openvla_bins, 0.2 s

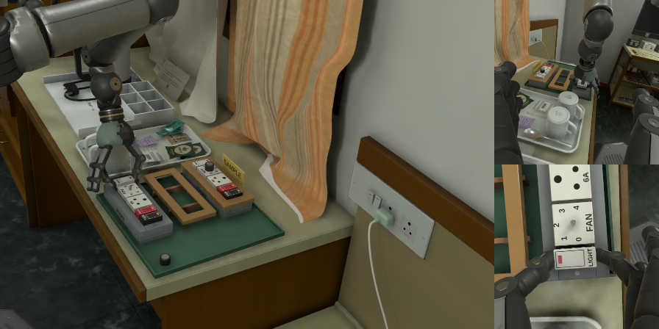R -307 37 1568, 15 98 12, -84 19 -51, 40, tips 0 -31 144, 23 79 145, 0 26 146, -23 78 145. L -477 -333 1720, 64 50 -59, -74 20 -64, 126, tips 0 76 145, 23 -74 147, 0 -74 147, -23 -74 147. Camera 927, 8 -85 -52

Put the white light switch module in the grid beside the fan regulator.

128 127 127 128 128 128 78 128 101 139 128 128 128 128 167 150 128 128 128 128 128 128 128 128 128 255 128 128 128 128 128 128 128 128 128 128 128 128
